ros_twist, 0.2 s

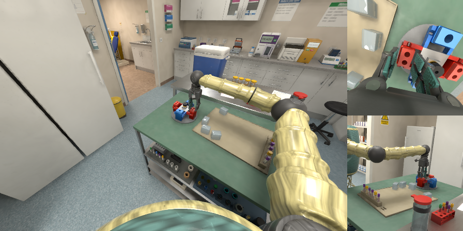R 816 -315 119, -1 -2 -100, 72 70 -2, 43. Base. Head -12 40. Camera 134 -18 638, 75 -15 -64, -20 -98 0

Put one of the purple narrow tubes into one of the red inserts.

twist: {linear: {x: -0.015, y: -0.018, z: 0.029}, angular: {x: 0.00, y: 0.00, z: -0.04}}
gripper: {position: 0.043}
cmd_vel: {linear: {x: 0.000, y: 0.000}, angular: {z: 0.00}}
head: {pan: 0.00, tilt: 0.00}
